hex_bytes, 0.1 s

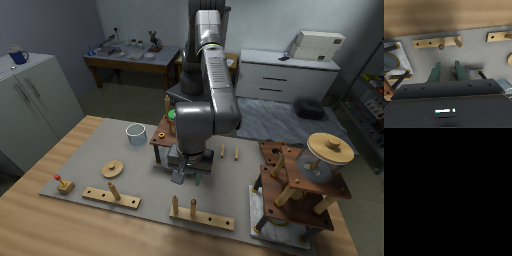R 3 456 279, 0 100 1, -98 0 21, 34. Base. Camera 655, 1 67 74, 100 -2 0

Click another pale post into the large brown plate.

8727C1872800800800AFD800800800
